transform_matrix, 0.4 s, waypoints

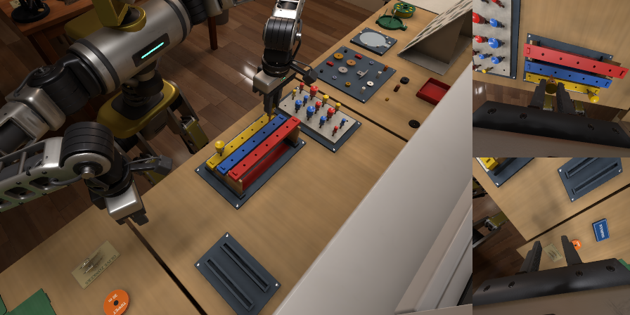R 340 -300 1022, 0 0 -100, 90 -44 0, 40. L 396 123 996, 0 0 -100, -15 -99 0, 21. Base. Camera 635 -351 1527, -34 44 -83, 81 59 -2
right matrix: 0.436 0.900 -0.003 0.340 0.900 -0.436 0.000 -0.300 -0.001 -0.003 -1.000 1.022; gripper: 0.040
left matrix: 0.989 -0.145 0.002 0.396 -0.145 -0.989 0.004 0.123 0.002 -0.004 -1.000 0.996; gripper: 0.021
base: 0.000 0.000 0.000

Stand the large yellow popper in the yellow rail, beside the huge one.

right matrix: 0.436 0.900 -0.003 0.340 0.900 -0.436 0.001 -0.300 0.000 -0.003 -1.000 1.023
left matrix: 0.989 -0.145 -0.001 0.333 -0.145 -0.989 0.000 0.036 -0.001 0.001 -1.000 0.969; gripper: 0.014
